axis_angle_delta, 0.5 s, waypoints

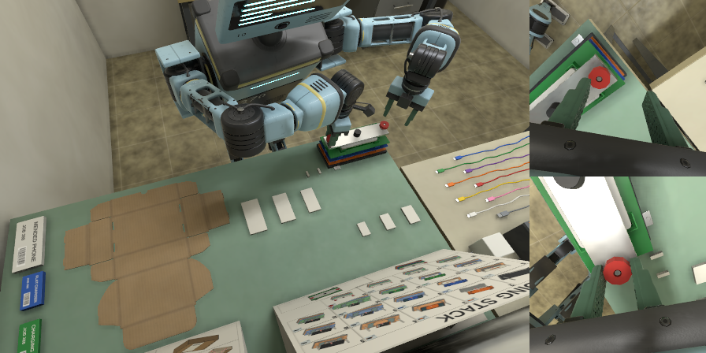R 353 111 102, 0 -1 -100, 94 -33 0, 29. L 401 318 147, 0 1 -100, 87 49 0, 60. Base. Camera 817 -348 867, -47 23 -85, 44 90 0

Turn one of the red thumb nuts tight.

right position: 0.0 0.0 -0.1; rotation: 0.99 0.13 -0.01 0.7; gripper: 2.1
left position: -0.5 -0.5 0.2; rotation: 0.00 0.00 1.00 39.2; gripper: 5.7
base: 0.0 -0.1 0.0
